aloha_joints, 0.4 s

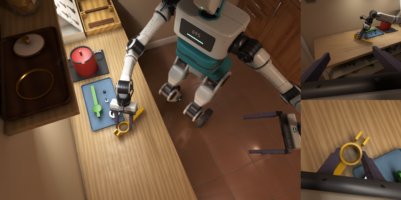R joints 63 4 -49 58 -136 79 6, 663 -16 820, 35 23 -91, 54 -84 0, 61. L joints -19 61 62 94 124 -92 136, 382 463 1072, 61 -71 -35, -73 -67 12, 128. Torso joints 298. Base. Camera 857 370 1875, -34 -33 -88, -69 72 0
[-0.333, 1.062, 1.075, 1.643, 2.170, -1.612, 2.375, 1.00, 1.108, 0.070, -0.860, 1.020, -2.381, 1.386, 0.111, 0.48, 0.298, 0.000, 0.000, 0.000]

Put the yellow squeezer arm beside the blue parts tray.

[-0.333, 1.062, 1.074, 1.643, 2.171, -1.612, 2.374, 1.00, 1.087, 0.066, -0.867, 0.992, -2.387, 1.342, 0.098, 0.40, 0.298, 0.000, 0.000, 0.000]
